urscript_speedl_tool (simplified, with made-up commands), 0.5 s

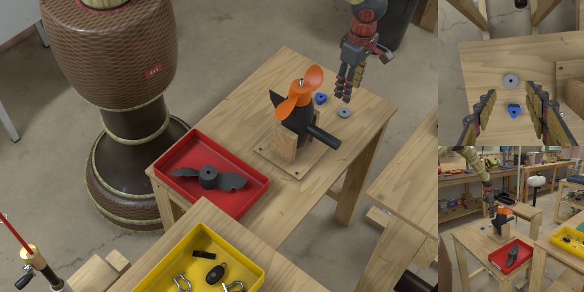R 320 1050 952, 1 100 -2, -70 -1 -72, 52. Camera 1162, -3 81 59, 100 4 0

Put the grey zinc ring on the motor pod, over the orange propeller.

speedl(in_tool([0.002, 0.001, 0.082, 0.01, -0.03, 0.00]), a=5)
rq_move(155)
